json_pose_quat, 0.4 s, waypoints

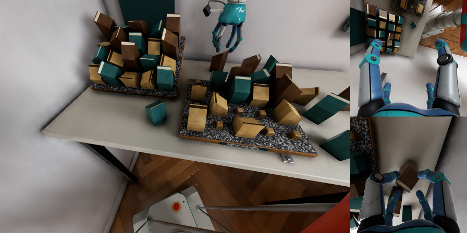R 544 -404 106, 1 0 -100, 33 -95 0, 53, tips 0 -33 123, 33 0 123, 0 33 123, -33 0 124. L 448 14 515, 0 0 -100, -89 -45 0, 126, tips 0 73 123, 73 0 123, 0 -73 123, -73 0 123. Base. Head -23 50. Camera 147 -30 282, 59 -25 -77, -39 -92 0
{"right": {"position": [0.544, -0.404, 0.106], "rotation": [0.002, 0.986, 0.166, 0.003], "gripper": 0.053, "thumb": [0.000, -0.033, 0.123], "index": [0.033, 0.000, 0.123], "middle": [0.000, 0.033, 0.123], "ring": [-0.033, 0.000, 0.124]}, "left": {"position": [0.448, 0.014, 0.515], "rotation": [0.000, 0.852, -0.524, 0.001], "gripper": 0.126, "thumb": [0.000, 0.073, 0.123], "index": [0.073, 0.000, 0.123], "middle": [0.000, -0.073, 0.123], "ring": [-0.073, 0.000, 0.123]}, "base": [0.000, 0.000, 0.000], "head": [-0.397, 0.871]}

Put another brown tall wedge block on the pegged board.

{"right": {"position": [0.546, -0.403, 0.067], "rotation": [0.002, 0.985, 0.170, 0.002], "index": [0.032, 0.000, 0.123], "middle": [0.000, 0.032, 0.123], "ring": [-0.033, 0.000, 0.123]}, "left": {"position": [0.449, 0.014, 0.515], "rotation": [0.000, 0.852, -0.523, 0.000]}, "head": [-0.396, 0.870]}
